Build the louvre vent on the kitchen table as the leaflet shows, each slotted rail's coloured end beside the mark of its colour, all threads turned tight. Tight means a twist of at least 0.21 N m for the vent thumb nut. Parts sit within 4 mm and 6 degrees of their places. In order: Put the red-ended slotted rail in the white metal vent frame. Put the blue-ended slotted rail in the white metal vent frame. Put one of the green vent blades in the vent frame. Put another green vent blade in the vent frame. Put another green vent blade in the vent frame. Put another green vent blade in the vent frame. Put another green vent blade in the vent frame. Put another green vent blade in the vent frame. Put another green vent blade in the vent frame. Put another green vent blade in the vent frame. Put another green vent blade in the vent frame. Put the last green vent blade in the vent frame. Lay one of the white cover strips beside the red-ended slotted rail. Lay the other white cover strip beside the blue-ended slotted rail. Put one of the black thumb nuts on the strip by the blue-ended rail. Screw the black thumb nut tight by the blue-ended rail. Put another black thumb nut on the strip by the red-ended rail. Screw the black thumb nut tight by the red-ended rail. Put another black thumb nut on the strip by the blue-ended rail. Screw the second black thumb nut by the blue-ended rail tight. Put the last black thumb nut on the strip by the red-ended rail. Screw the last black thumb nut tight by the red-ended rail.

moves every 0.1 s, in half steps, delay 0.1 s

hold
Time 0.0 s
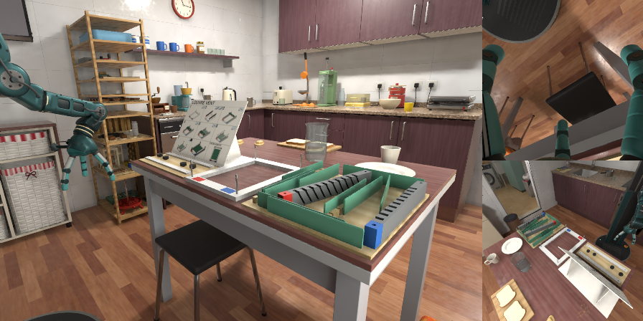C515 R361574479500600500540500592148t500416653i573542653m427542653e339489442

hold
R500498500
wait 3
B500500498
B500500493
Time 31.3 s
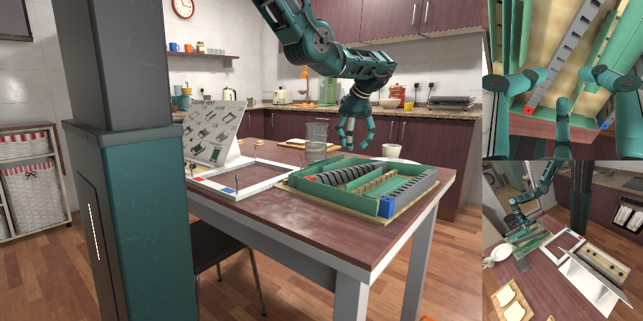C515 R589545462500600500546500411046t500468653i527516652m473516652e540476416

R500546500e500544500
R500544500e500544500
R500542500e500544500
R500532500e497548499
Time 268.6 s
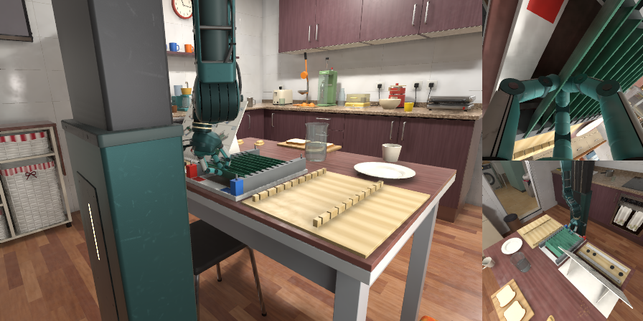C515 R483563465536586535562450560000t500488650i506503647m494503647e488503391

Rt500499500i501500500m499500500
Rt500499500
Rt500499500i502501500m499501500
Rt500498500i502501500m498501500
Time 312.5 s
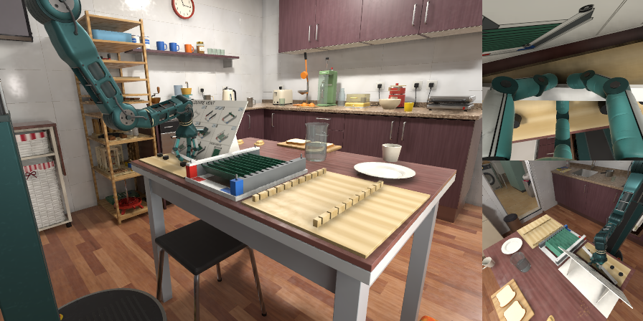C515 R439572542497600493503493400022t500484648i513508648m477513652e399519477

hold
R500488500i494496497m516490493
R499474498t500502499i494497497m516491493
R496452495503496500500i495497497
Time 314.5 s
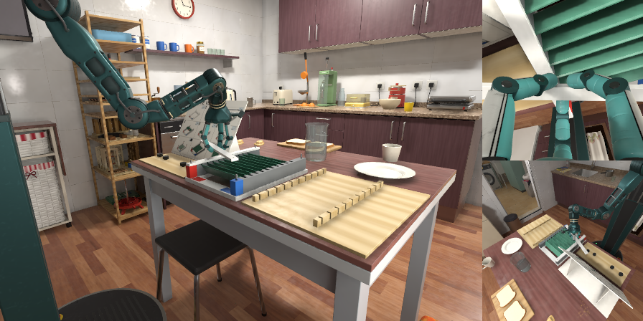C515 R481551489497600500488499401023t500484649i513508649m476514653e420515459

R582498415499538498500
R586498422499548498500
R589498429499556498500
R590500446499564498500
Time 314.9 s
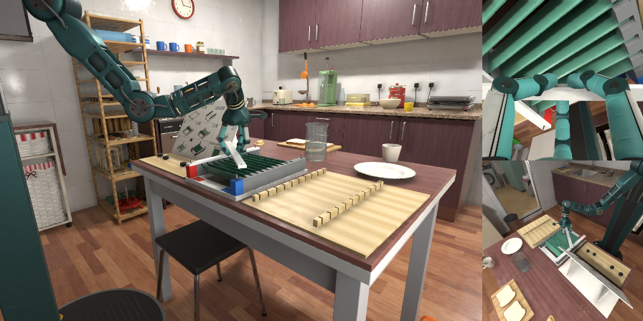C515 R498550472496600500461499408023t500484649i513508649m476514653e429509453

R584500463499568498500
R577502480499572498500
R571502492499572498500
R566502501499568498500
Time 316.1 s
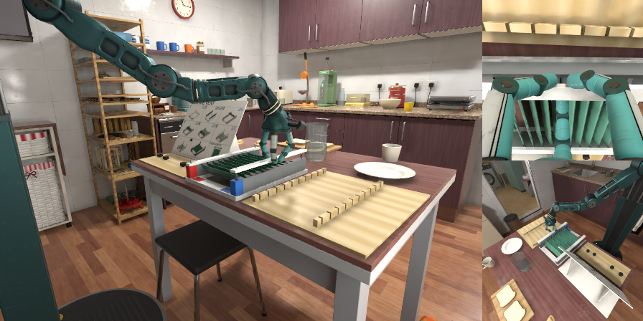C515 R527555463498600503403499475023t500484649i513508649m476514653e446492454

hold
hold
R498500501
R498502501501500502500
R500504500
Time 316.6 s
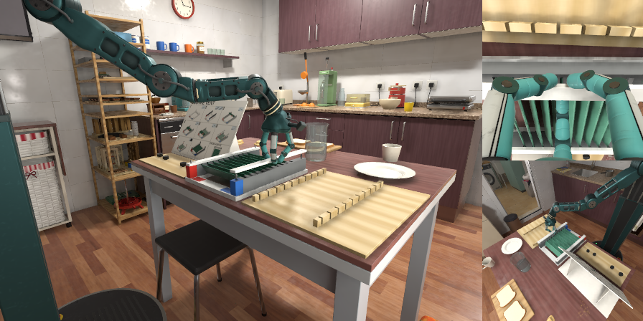C515 R527555463498600503403499475023t500484649i513508649m476514653e446492454

R502506499504500502500
R500508500
R500508500
R498510501
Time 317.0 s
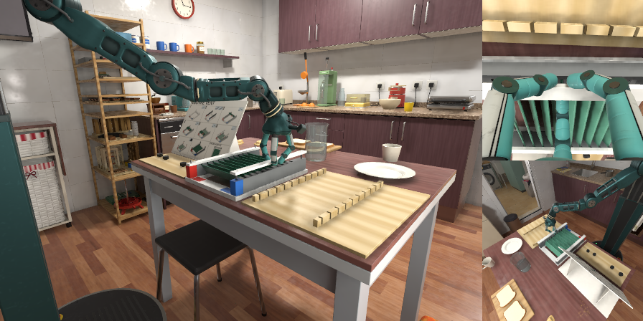C515 R528557463497600504403498475023t500484649i513508649m476514653e447491453

R498510501
R498510501
R500510500
R500510500
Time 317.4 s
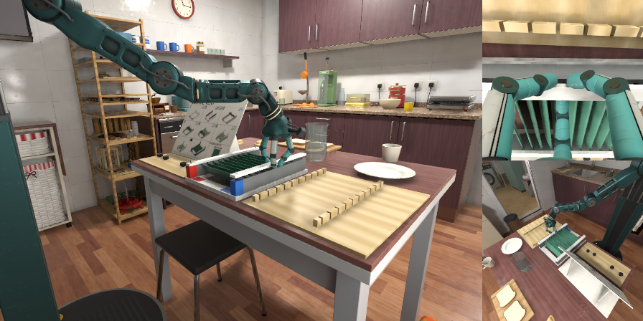C515 R527559464497600504403498475023t500484649i513508649m476514653e447490454

R500508500
R500506500
hold
hold
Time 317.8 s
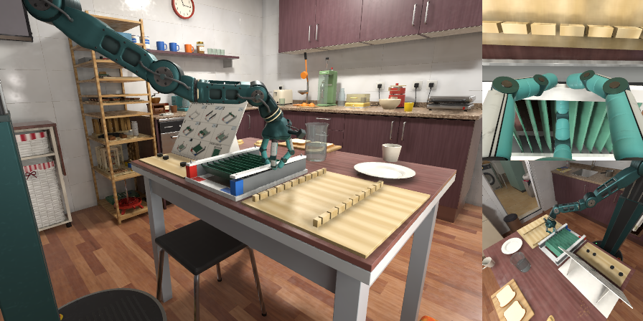C515 R527560463497600504403498475022t500484649i513507648m476514653e448489454

R500506500
R500506500502500499500
R500508500503500498500
R500510500t500504498
Rt500500499i497498498m515492493
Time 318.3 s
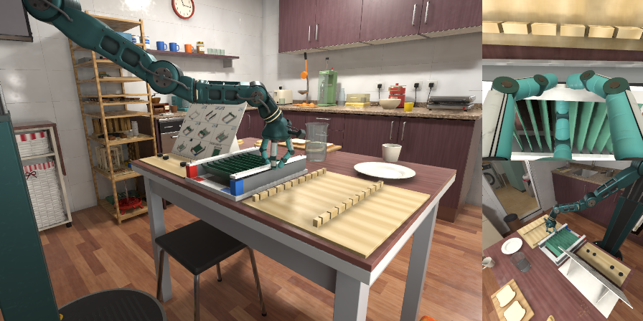C515 R527561463498600506403499475022t500484649i513507648m476514653e447490453

R498510501t500491502i507504503m504497498
R498510501500500500500t500486504i514508505m497502500
Rt500485503i514508504m496502500
Rt500490502i513507503m495503501
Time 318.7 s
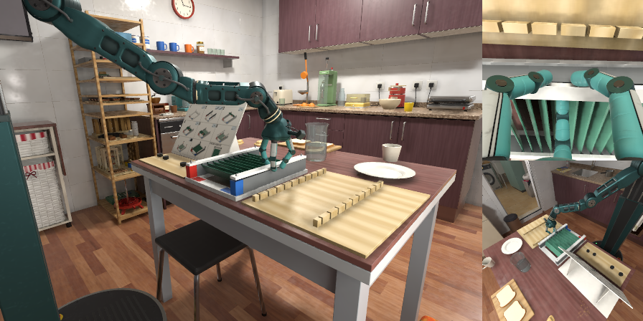C515 R527561464498600506403500475035t500474652i521512651m476514651e447490453

Rt500497500i505503501m495503501
Ri501501500m495503502
Rt500501500m495503502
Rm495503502
hold
Rm494503502
Rm494503503
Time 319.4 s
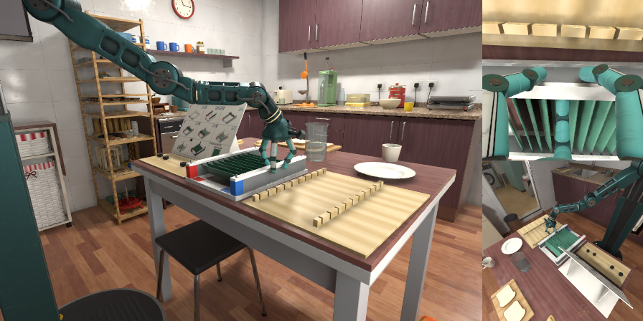C515 R528561463498600506403500475046t500468652i528516652m474515651e447490453

R497504502
R497492502
R494478505500498500500t500502500i498499500m499500501
R475468521499492498500m504498499
R450468540497484500500t500506498i492495497m512493495
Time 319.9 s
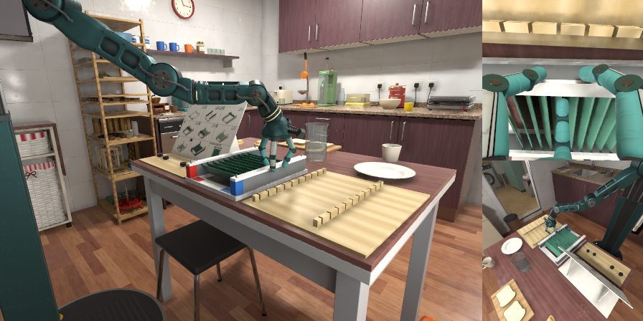C515 R527559464498600506403500475049t500469652i528516652m469518654e446492453

R424482559498476501500t500502500i499499500m504498499
R412494570498470501500t500503499i497498499m504498498
R406502574498468501500t500507498i492495497m508495497
R407504576498468501500t500500501i500500501m500500501
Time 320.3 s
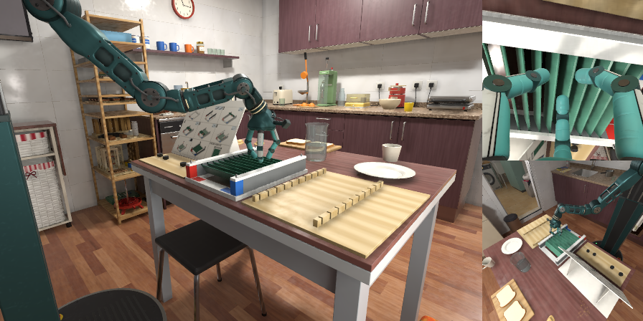C515 R514555474498600505408500461038t500472652i524514651m477514651e434505457

R409502575500470500500t500504499i495497499m505497499
R407502576500470500500t500496502i505503503m495503503
R406500574498468501500t500497501
R407500573500468503500
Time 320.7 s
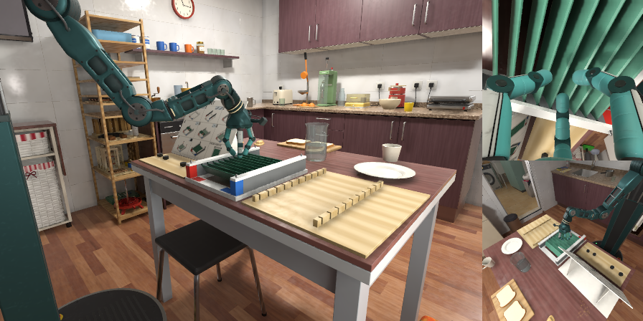C515 R495555489499600503419501442030t500476651i520512651m480511651e420514461

R409500575500468503500
R409500575500470500500
R410500574500470500500
R409500572500470500500
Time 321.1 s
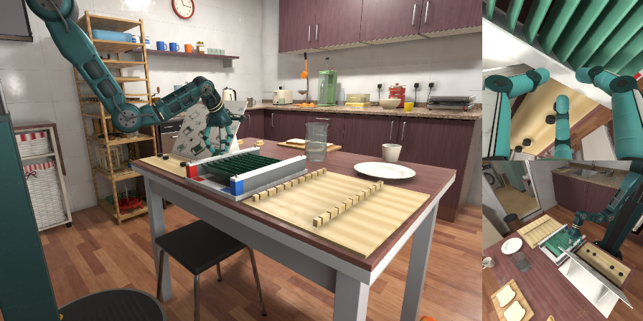C515 R476555504498600502434500425038t500472652i524514653m476514653e409519464

R407498573500468500500
R407500573500468500500
R410500574500470500500
R410500574500470500500
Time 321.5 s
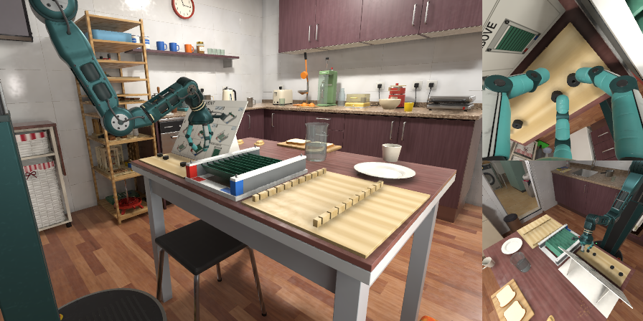C515 R457555519499600501452500412038t500472652i524514653m476514653e400522467

R409502572500470500500
R409504572501470502500
R409506572501470502500
R410506574500470500500
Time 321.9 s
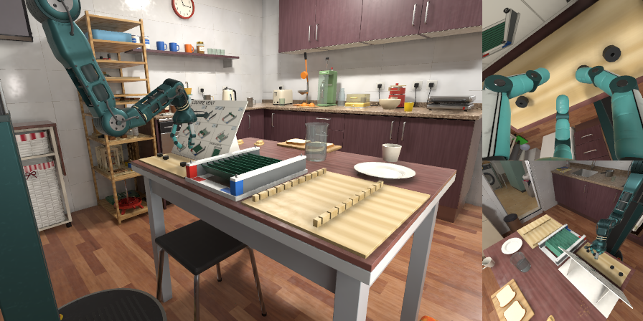C515 R439555533499600500471500404039t500472652i524514653m476514653e394522470

R410510574500470500500
R410512574500470500500
R409514572502470499500
R411516571502470499500
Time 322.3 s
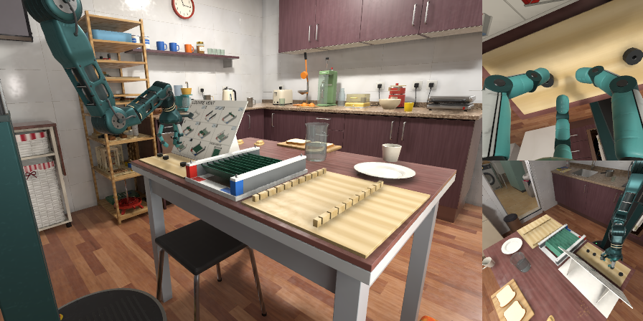C515 R422557546499600499490499401039t500472652i524514653m476514653e390521476

R419526565501472502500
R430534557501476502500
R454538536503484500500
R479536515
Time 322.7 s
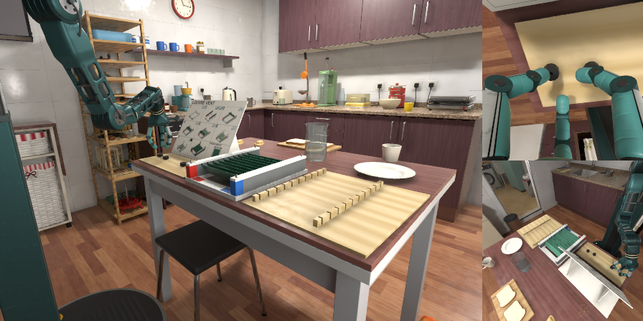C515 R403562562500600499512499401039t500472652i524514653m476514653e387519483

R497524502
hold
R502500499500500500500
hold
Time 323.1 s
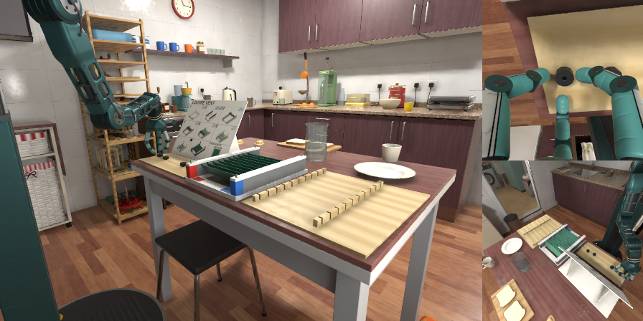C515 R400567564500600500515500401039t500472652i524514653m476514653e386519483

R500500500
R502508499
R503516498
R502522496
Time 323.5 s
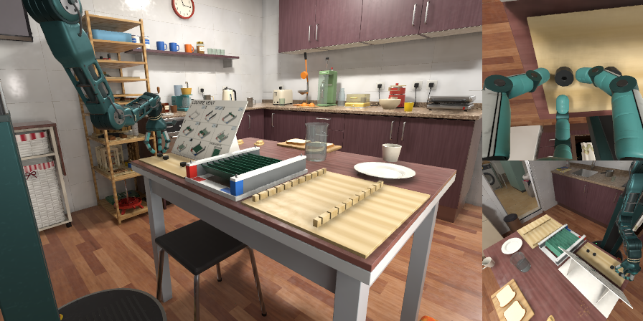C515 R400567564501600500515500401039t500472652i524514653m476514653e386519483

R502520499
R502514499
hold
hold
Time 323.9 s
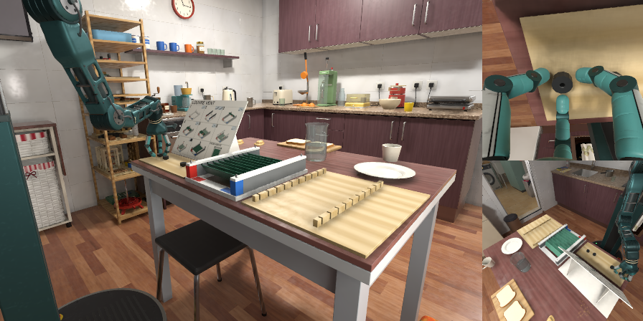C515 R401571563500600500515500401039t500472652i524514653m476514653e386520482

Rt500503500i497498500m503498500
Rt500505500i495497500m505497500
Rt500505500
Rt500505500i495497500m505497500
Rt500505500i495497500m505497500
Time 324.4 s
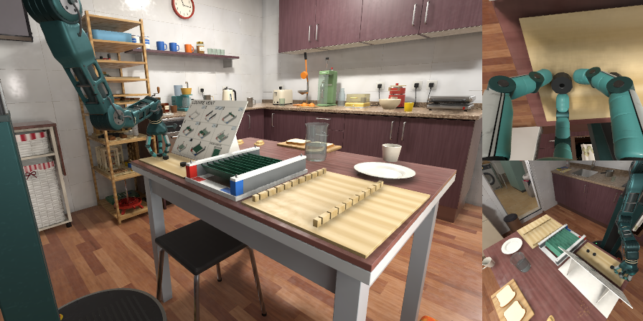C515 R401571563500600500515500401030t500476652i520512653m480512653e386520482

Rt500505500i495497500m505497500
Rt500501500i498499499m502499499
Rt500505498i492496496m508495496
Rt500510495i486492492m514492492
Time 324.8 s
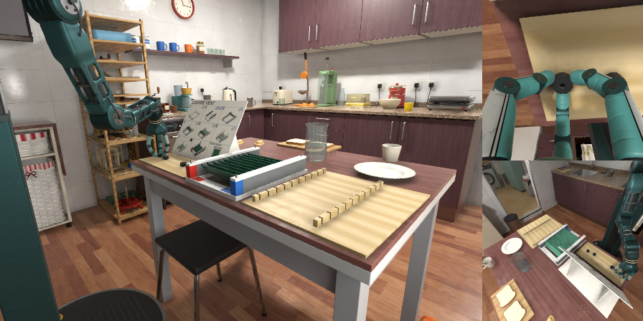C515 R401571563500600500515500401024t500479653i518510654m482510654e386520482

Rt500514493i483490490m517490490
hold
Ri484491491
Rt500512494
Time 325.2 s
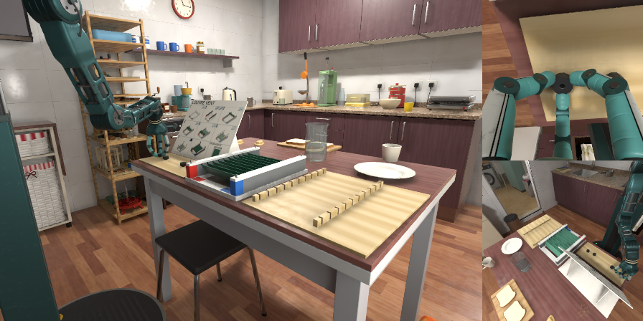C515 R401571563500600500515500401022t500480652i516510652m484509652e386520482

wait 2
R498484501
R498466501
R500438500
R503420498498500501500
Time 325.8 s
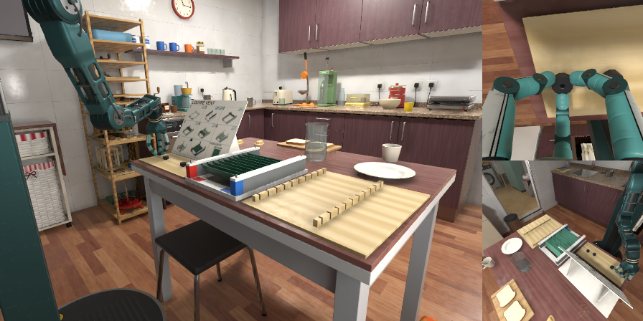C515 R401568563500600500515500401022t500480652i516509652m484509652e386520483

R516414481498502501500
R530428460
R549456434498502501500
R560482416498504501500
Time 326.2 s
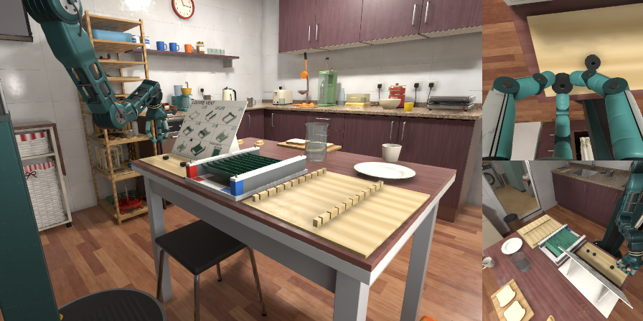C515 R404552560500600500514500401022t500480652i516509652m484509652e388519484

R567498406
R568500407500504500500
R570502409500506500500
R568502407499508498500
